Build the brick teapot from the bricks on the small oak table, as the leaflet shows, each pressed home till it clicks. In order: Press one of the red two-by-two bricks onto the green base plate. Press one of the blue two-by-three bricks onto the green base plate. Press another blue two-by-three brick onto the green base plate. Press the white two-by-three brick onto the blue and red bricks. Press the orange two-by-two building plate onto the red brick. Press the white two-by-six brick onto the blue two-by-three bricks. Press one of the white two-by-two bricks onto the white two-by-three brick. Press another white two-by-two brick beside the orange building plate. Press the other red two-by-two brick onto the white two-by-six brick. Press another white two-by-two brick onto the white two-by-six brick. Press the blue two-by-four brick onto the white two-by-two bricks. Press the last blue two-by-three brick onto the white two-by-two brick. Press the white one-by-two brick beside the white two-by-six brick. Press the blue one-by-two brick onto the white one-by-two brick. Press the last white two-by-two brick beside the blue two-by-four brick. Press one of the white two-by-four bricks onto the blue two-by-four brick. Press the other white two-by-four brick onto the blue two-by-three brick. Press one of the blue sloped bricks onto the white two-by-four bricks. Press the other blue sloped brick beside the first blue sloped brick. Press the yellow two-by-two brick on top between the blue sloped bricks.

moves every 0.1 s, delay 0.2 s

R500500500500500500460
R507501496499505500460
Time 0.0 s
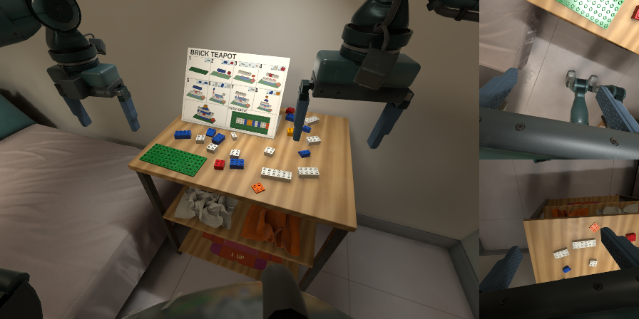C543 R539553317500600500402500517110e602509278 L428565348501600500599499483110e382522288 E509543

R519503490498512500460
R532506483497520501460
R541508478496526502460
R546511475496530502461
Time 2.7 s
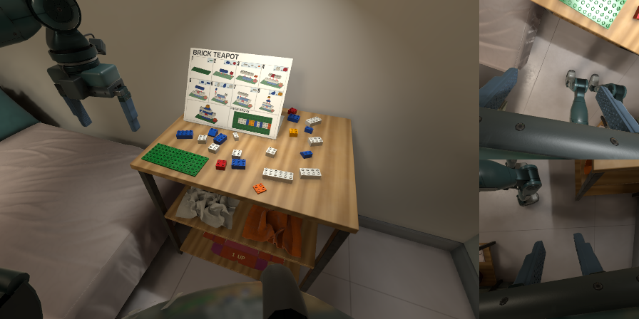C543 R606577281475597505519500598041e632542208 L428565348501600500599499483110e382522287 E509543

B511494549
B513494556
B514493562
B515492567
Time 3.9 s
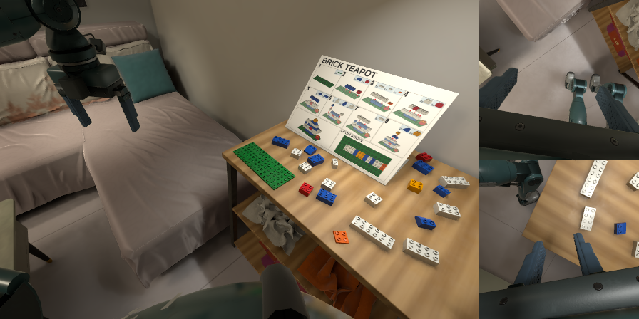C543 R606577281474597505519500598041e632542211 L428566348501600500599499483110e381522285 E509543

B516492569
B514493563
B513494557
B511494550
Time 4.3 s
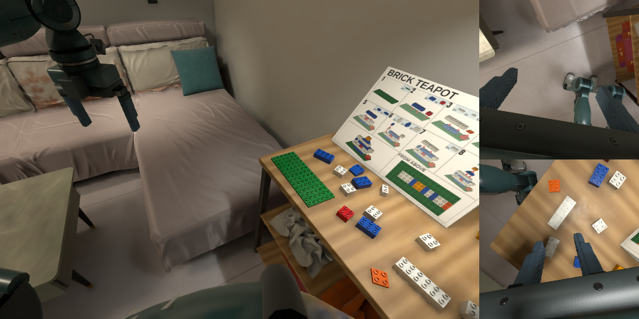C543 R606577281474597505519500598041e631542206 L427565348501600500599499483110e382522288 E509543

B509494542
B507496534
B506497525
B504498516
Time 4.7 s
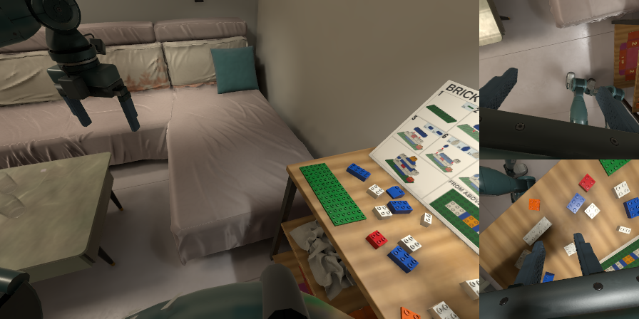C543 R606577281474597505519500598041e631542206 L427565348501600500599499483110e382522288 E509543

hold
hold
hold
hold
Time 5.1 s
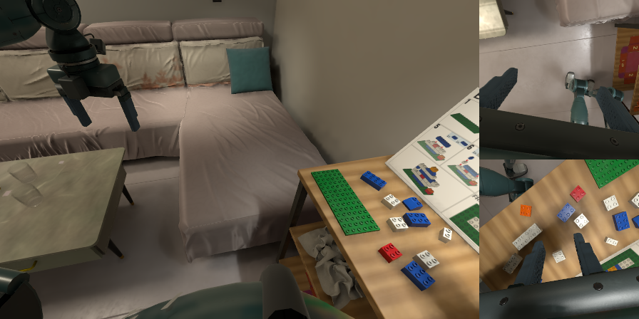C543 R606577281475597505519500598041e631542206 L428565348501600500599499483110e382522288 E509543

hold
R500502500 L500501500
R500507500e500507500 L500507500e500507500
R500514500e500515500 L500515500e500515500
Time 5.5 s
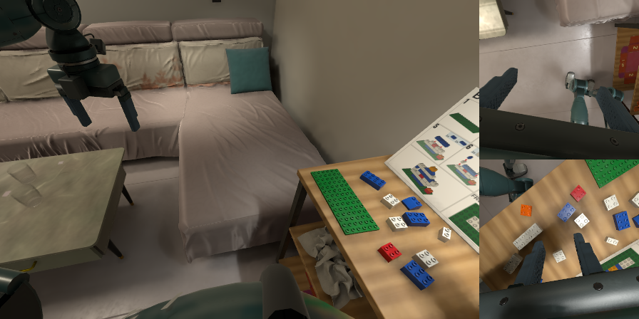C543 R606577281475597505519500598041e631542206 L428566348501600500599499483110e382522288 E509543

R500521500e500520500 L500521500e500520500
R500526500e500521499 L500525500e499522500
R500522500e500519499 L500522500e499520500
R500516500e500516500 L500517500e500517500
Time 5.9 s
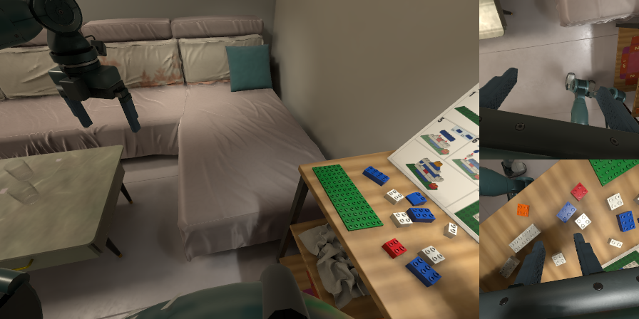C543 R606579281474597505519500598041e631542206 L428568348501600500599499483110e382522288 E509543

R500517500e500517500 L500517500e500517500
R500517500e500517500 L500516500e500517500
R501516500e500517500 L500517500e500517500
R500517500e500518500 L500517500e500518500
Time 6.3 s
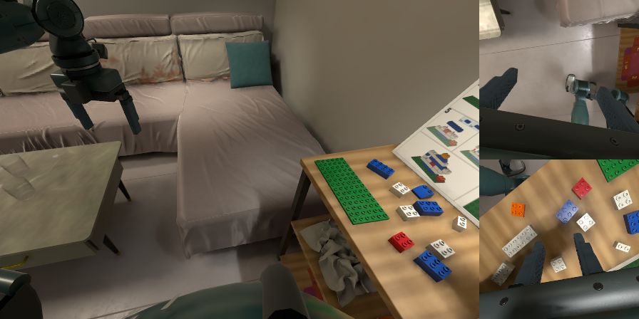C543 R606579281475597505519500598041e631543206 L428568348501600500599499483110e382523288 E509543

R500517500e500518500 L500517500e500518500
R500513500e500517501 L500513500e501516500
R500506500e500512502 Le501510500
hold
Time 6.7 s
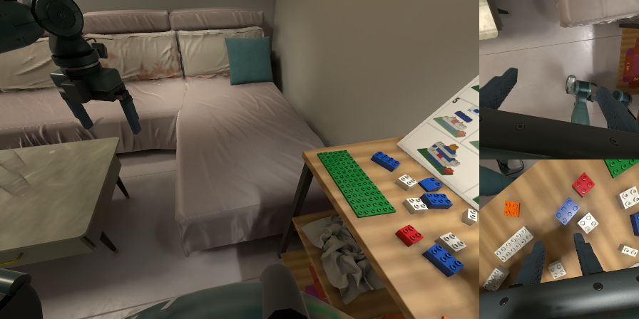C543 R606578281475597505519500598041e631542206 L428567348501600500599499483110e382522288 E509543

hold
hold
hold
R510501492500509501500
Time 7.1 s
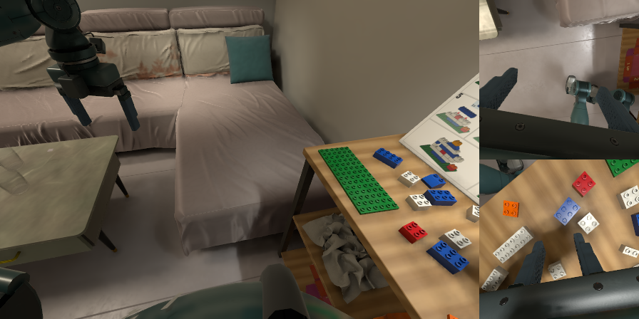C543 R606577281475597505519500598041e631542206 L428565348501600500599499483110e382522288 E509543

R522501483501519503500
R531501478502525504500
R535501476502529504500
R539501477502531504500
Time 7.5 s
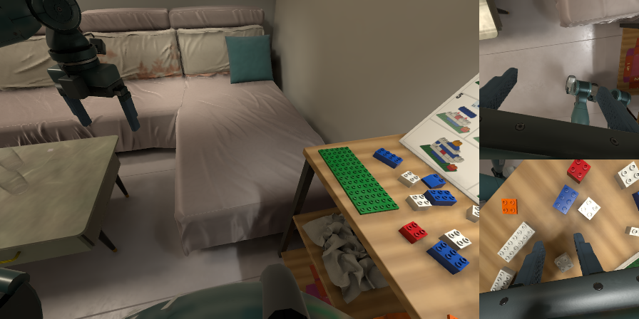C543 R615577275473595513542499591041e628547196 L428565348501600500599499483110e382522288 E509543

R541501479503531504500e483515471
R543501483504531504500e485514478
R545501487504531503500e488511484
R547501491504531502500
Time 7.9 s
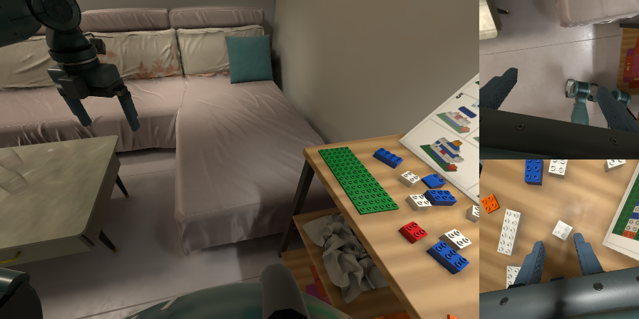C543 R632578265477593530579500561041e620553183 L428565348501600500599499483110e382522288 E509543

R548502495505531502500
R549502499505531501500e498503498
R550502502505531500500e501502502
R551503507505529500500e505498507
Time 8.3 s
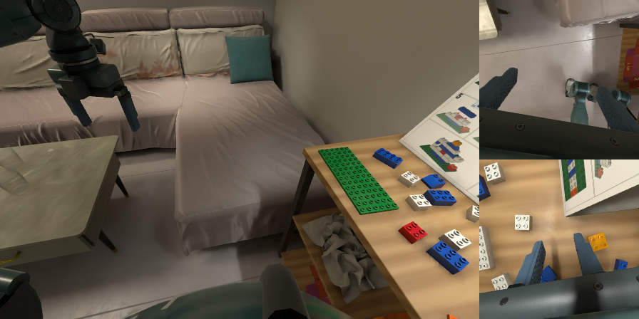C543 R654579262492589544598500518041e618555180 L428565348501600500599499483110e382522288 E509543

R552504511504525499500e510495514
R553505515503515499500e516492524
R552506518
R550508522
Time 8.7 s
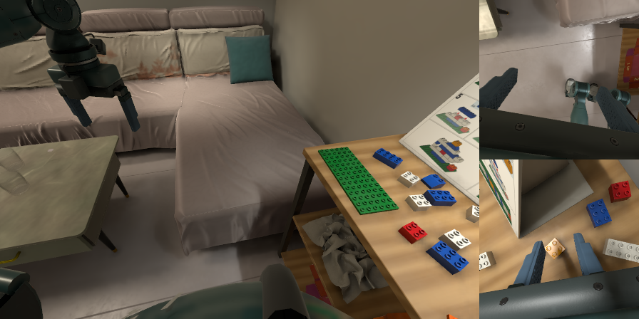C543 R677581266508587549598501482041e622553186 L428566348501600500599499483110e382522288 E509543

R546509523
R528506516
R509501506
hold
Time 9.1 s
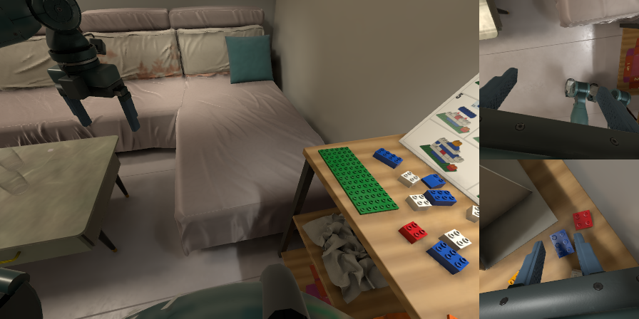C543 R695584273509587549598501481041e630545202 L428566348501600500599499483110e382522288 E509543

R500500501
hold
R501500502
R507501506
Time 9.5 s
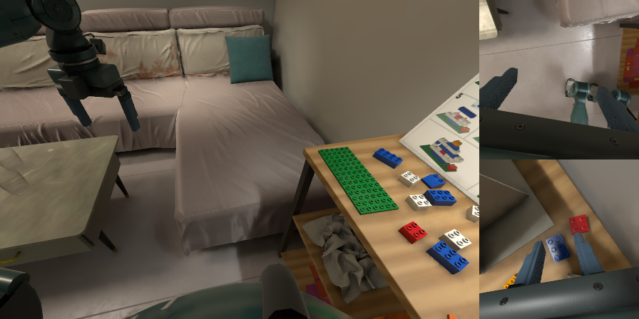C543 R696584273509586549598500482041e630545203 L428565348501600500599499483110e382522288 E509543

R515504511
R519509514
R519513514499500500500
R514515509
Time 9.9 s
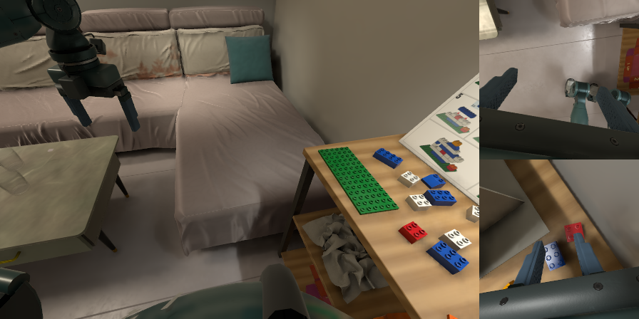C543 R702587278509587549598500482041e632541211 L428565348501600500599499483110e382522288 E509543

R507514503
R502509500
hold
hold
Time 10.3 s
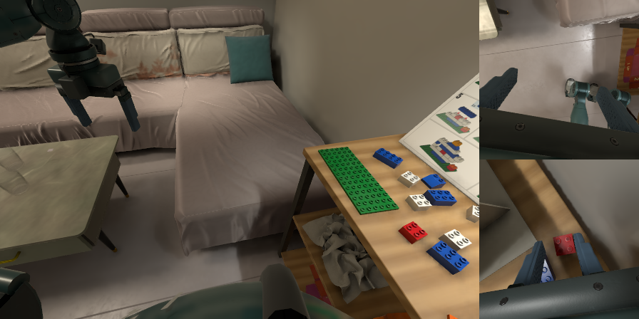C543 R705591280509587549598500482041e633539219 L428565348501600500599499483110e382522288 E509543

hold
R501502499
R502505499
R501510500501500500500
R500514501
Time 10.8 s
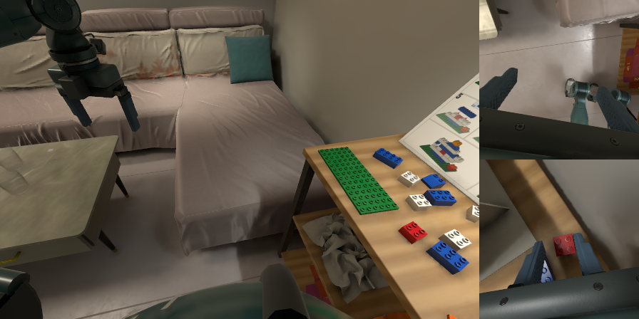C543 R705592279509587549598500482041e633539220 L428565348501600500599499483110e382522288 E509543

R500516500
R500515500
R500511500
R500506500
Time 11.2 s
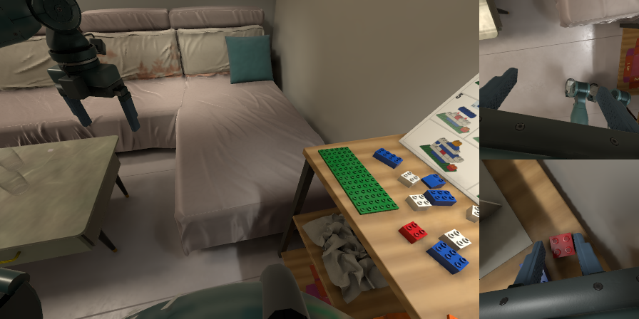C543 R705598279509586550598500482041e633540221 L428565348501600500599499483110e382522288 E509543

R500503500
R500501500
hold
R500500500500500500460
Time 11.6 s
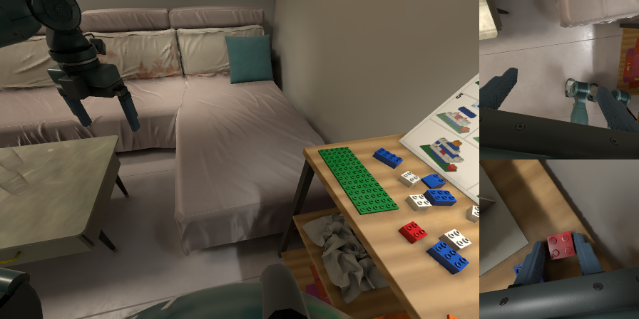C543 R706600279509586550598500482041e633540221 L428565348501600500599499483110e382522288 E509543

R500500500
hold
hold
hold
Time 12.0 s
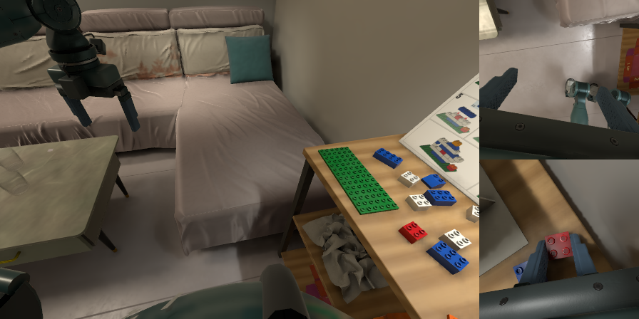C543 R706600279509586549598500482031e633540221 L428565348501600500599499483110e382522288 E509543

hold
R499486499500499500500
R495474497
R483470490500497500500
R471472483500496500500
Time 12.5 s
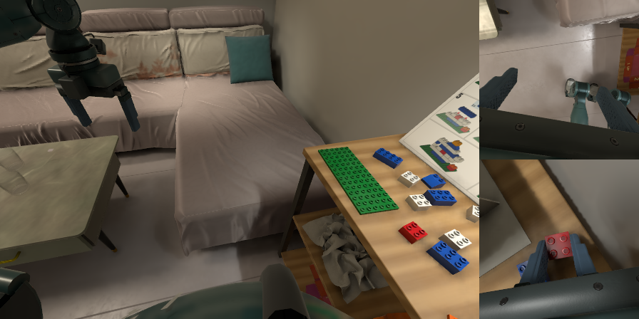C543 R705595279509586550599500483031e633540218 L428566348501600500599499483110e382522288 E509543

R462479477500496500500e488524449
R456487474500495500500e483528451
R452495472500495501500
R451500471499495501500 L500500500
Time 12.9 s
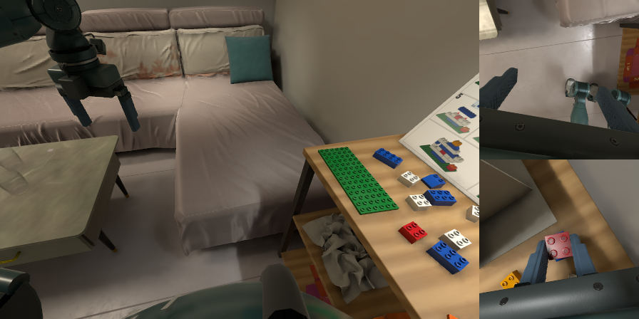C543 R686585269506586550599499490031e628549196 L428565348501600500599499483110e382522288 E509543

R454503473499495501500
R459504477500495501500e477513469
R467505482500496501500e480513477
R476504487
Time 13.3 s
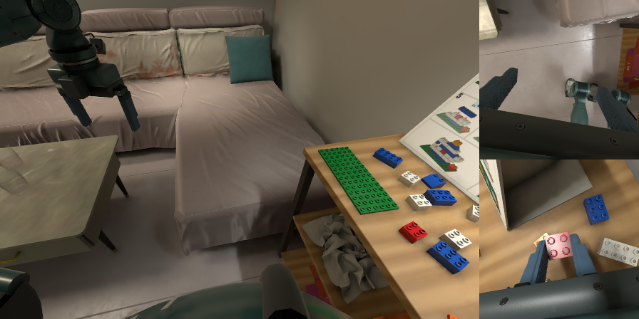C543 R667586258503586550600499496031e617556179 L428565348501600500599499483110e382522288 E509543

R486503492499498501500
hold
R499501500
hold
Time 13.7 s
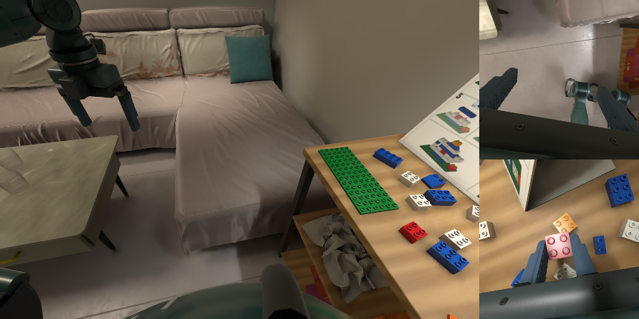C543 R662587255502587550600499498031e613558174 L428565348501600500599499483110e382522288 E509543

hold
R500497500 L500497500
R500492500e500492500 L500492500e500491500
R500485500e500484500 L500485500e500483500
R500480500e500480500 L500479500e500479500
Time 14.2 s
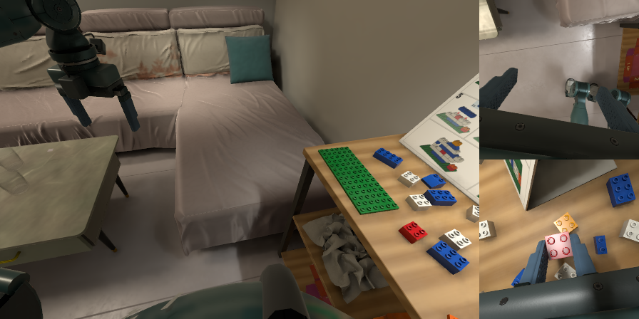C543 R662586255501587550600500498031e613558174 L428565348501600500599499483110e382522288 E509543

R500475500e501478500 L500475500e500479500
R500476501e501479500 L500477500e500479500
R500480500e500481500 L500480500e500480500
R500481500e499481500 L500481500e500481500
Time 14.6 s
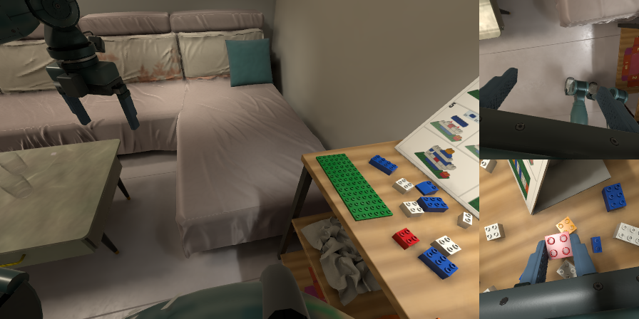C543 R662585255501587550600499498031e613557175 L428564348501600500599499483110e382521288 E509543

R500479500e500479499 L500479500e500479500
R500481500e500480499 L500481500e500480500
R500482500e500482500 L500482500e500482500
R500482500e499482500 L500482500e500482500
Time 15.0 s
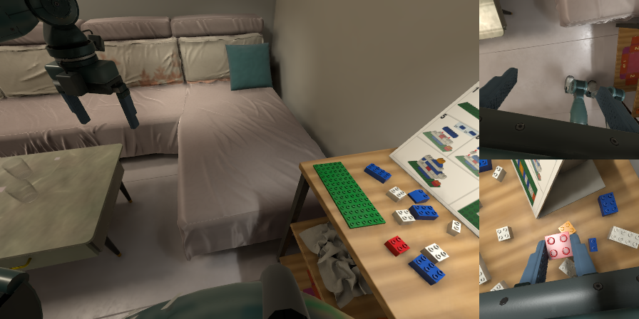C543 R662585255501587550600499498031e613556174 L428563348501600500599499483110e382520288 E509543

R500481500e499481500 L500481500e500481500
R500480500e499480500 L500480500e500480500
R500480500e500479499 L500480500e500479500
R500483500e499481499 L499483500e500481500
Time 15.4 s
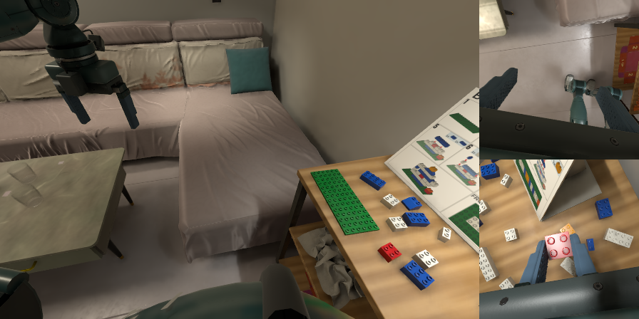C543 R662585255501587550600500498031e613558175 L428564348501600500599499483110e382522288 E509543

R500488500e499484499 L500488500e499483500
R500494500e499490499 L500494500
hold
hold
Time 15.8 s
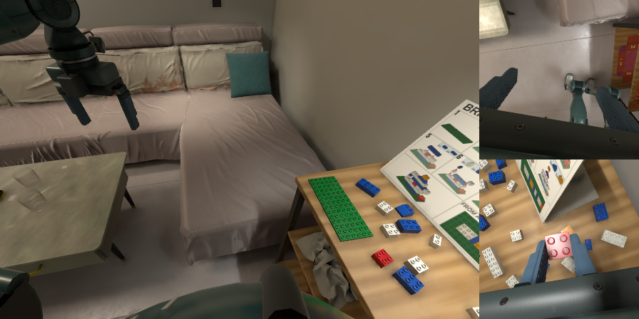C543 R662587255501587550600500498031e613558174 L428566348501600500599499483110e382522288 E509543

hold
hold
E499500
E485501
E457503
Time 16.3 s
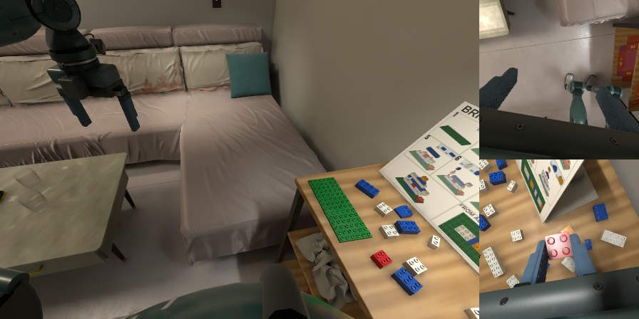C543 R662587255501587550600500498031e613558174 L427565348501600500599499483110e382522288 E509543

E423505
E393507
E376508
E375508
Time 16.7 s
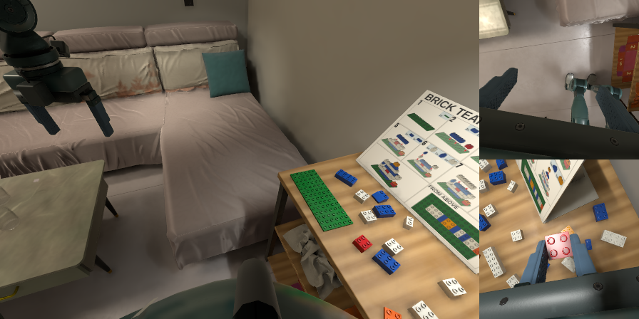C544 R649586299488587548597500525031e623557207 L398565324501600501599499510110e370521254 E493544

E390507
E419505
hold
hold
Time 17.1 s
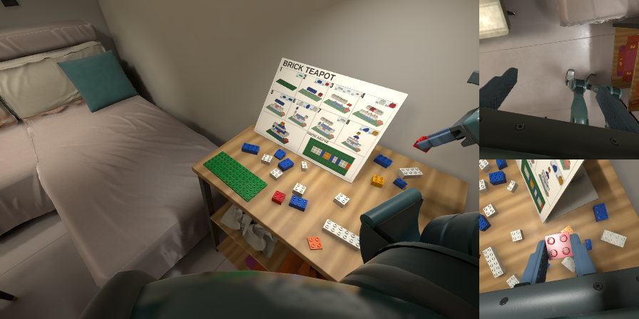C546 R602586358468587538576500565031e619557265 L366564271500600501585499553110e372521196 E467546

hold
hold
hold
hold
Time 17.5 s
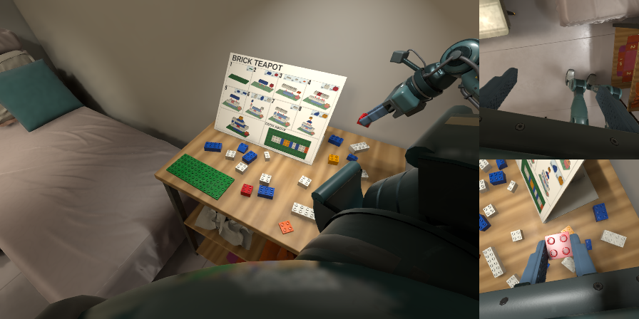C546 R587586369464587534568500573031e615556278 L362564256500600501578499562110e376521182 E461546

hold
R487503498
R473506495500499501500
R461508492500498500500e499504500
R453510490500498500500e499503502
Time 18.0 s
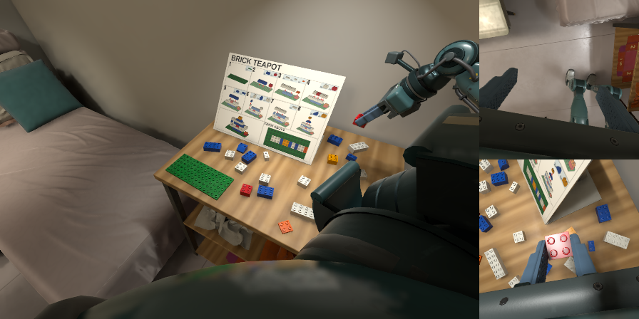C546 R582587368463587534568500574031e615556278 L362564256500600501578499562110e376521182 E461546

R448510489500498501500e499500506
R447510488500498501500e499497510
R447509489500498500500e498496516
R447509489500497500500e497494521
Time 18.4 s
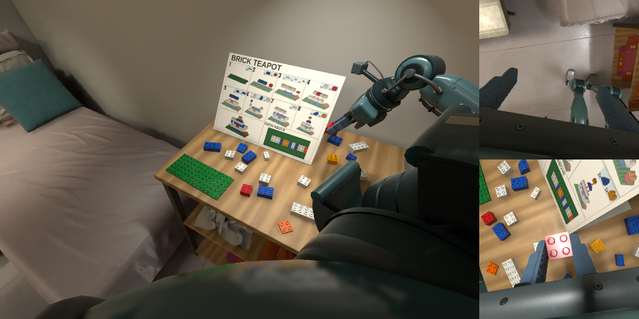C546 R557592363462587533565500576031e614557280 L362564256500600501578499562110e376521182 E461546

R447510490500497501500e496492525
R448511489500498501500e494490529
R448511489500498501500e490488535
R448512489500498500500
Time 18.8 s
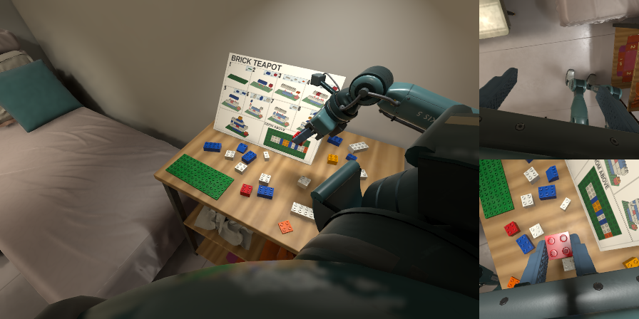C546 R533597359461587532562500578031e613553292 L362564256500600501578499562110e376521182 E461546

R449514490500498500500
R450516490500498501500
R450518489500498501500
R450520489499498500500
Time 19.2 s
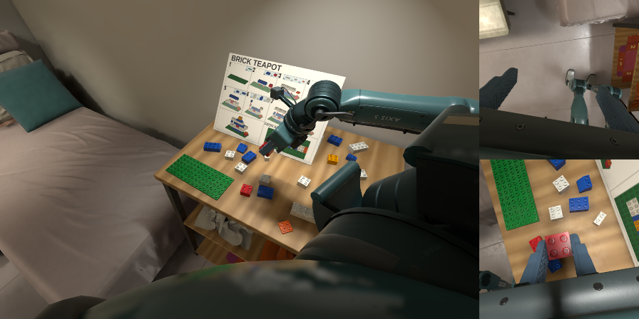C546 R510603354460586531560499580031e604544312 L362564256500600501578499562110e376521182 E461546

R452524491499498500500e452486547 Le500500500
R456528492500498501500e451496539
R465533492500498501500e458506529 Le500500500
R475533495500498501500e467514518
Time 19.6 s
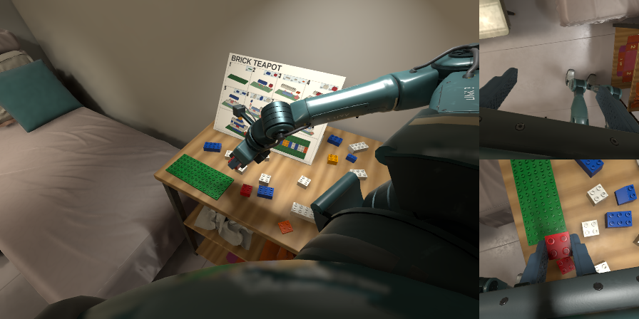C546 R492613351459587529557500582031e584537333 L362564256500600501578499562110e376521182 E461546

R487529498e481513510
R496521500
R500511500
hold
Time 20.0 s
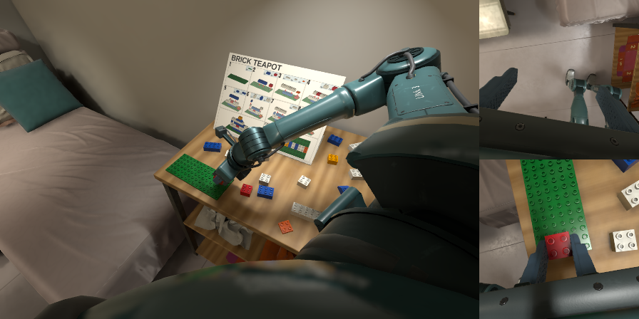C546 R485626349458586528556500583031e573542338 L362564256500600501578499562110e376521182 E461546

hold
hold
hold
R501508500500500499500
R501516500499500498500
